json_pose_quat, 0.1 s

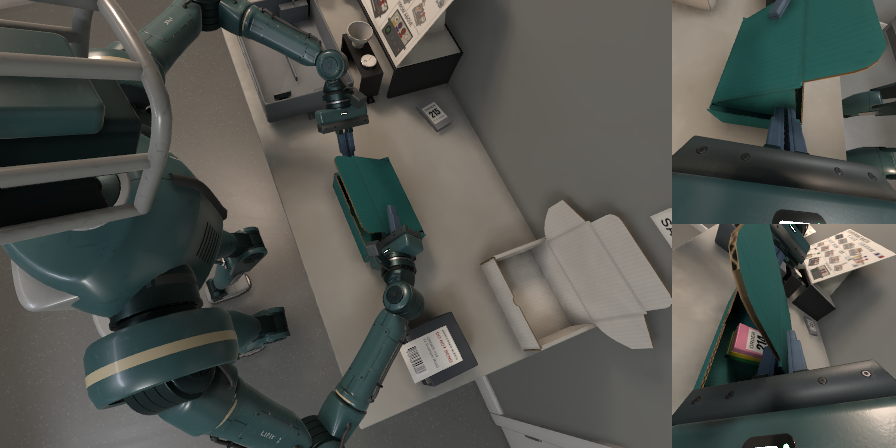R 486 -52 930, 30 91 -29, 61 5 79, 10. L 456 112 912, -3 -76 -65, -100 3 2, 3. Base. Camera 224 -282 1682, 18 30 -94, 94 -34 7
{"right": {"position": [0.486, -0.052, 0.930], "rotation": [0.081, -0.353, -0.722, -0.590], "gripper": 0.010}, "left": {"position": [0.456, 0.112, 0.912], "rotation": [0.306, 0.637, -0.648, 0.284], "gripper": 0.003}, "base": [0.000, 0.000, 0.000]}

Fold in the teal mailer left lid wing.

{"right": {"position": [0.485, -0.050, 0.926], "rotation": [0.084, -0.356, -0.724, -0.585], "gripper": 0.006}, "left": {"position": [0.445, 0.125, 0.953], "rotation": [0.287, 0.670, -0.619, 0.292], "gripper": 0.007}}
